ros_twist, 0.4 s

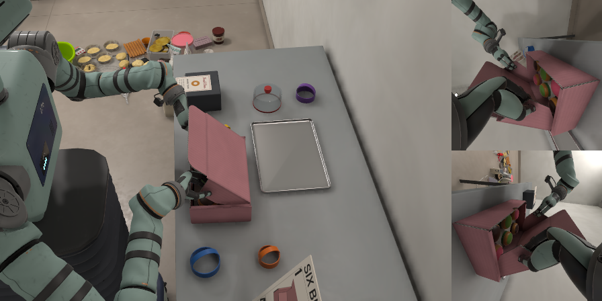R 424 -12 949, 76 7 -65, 1 99 11, 0, tips 13 36 102, 17 45 104, 4 46 104. L 426 208 941, 75 -12 -65, 6 99 -11, 0, tips 14 -35 103, 17 -45 104, 4 -45 103. Base. Camera 427 -707 1880, 4 66 -75, 100 -8 -2

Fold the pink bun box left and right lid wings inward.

right_twist: {linear: {x: -0.028, y: -0.002, z: -0.074}, angular: {x: -0.05, y: -0.49, z: 0.07}}
right_gripper: {position: 0.000}
right_thumb: {thumb_x: -0.006, thumb_y: -0.035, thumb_z: 0.022}
right_index: {index_x: 0.001, index_y: 0.024, index_z: 0.014}
right_middle: {middle_x: 0.000, middle_y: 0.011, middle_z: 0.005}
left_twist: {linear: {x: -0.024, y: 0.005, z: -0.078}, angular: {x: 0.02, y: -0.50, z: -0.07}}
left_gripper: {position: 0.000}
left_thumb: {thumb_x: -0.006, thumb_y: 0.039, thumb_z: 0.023}
left_index: {index_x: 0.002, index_y: -0.027, index_z: 0.016}
left_middle: {middle_x: 0.000, middle_y: -0.009, middle_z: 0.004}
cmd_vel: {linear: {x: 0.000, y: 0.000}, angular: {z: 0.000}}
